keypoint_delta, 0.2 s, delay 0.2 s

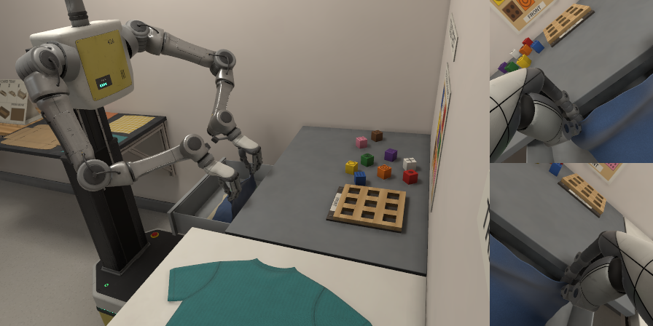R -129 724 1126, 5 100 -2, 93 -5 -37, 0, tips 18 46 133, 24 60 135, 7 59 135, -11 55 131. L -50 724 1302, 4 100 -2, -90 5 44, 0, tips 18 -48 133, 25 -58 136, 7 -57 135, -11 -52 132. Base. Camera 1528, -5 47 88, 99 11 0

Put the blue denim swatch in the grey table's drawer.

R505506497502499500502499500t501513494i498490496m499496498r500500500 L506506497500499500500499500t501487495i498512496m500506497 B500500500
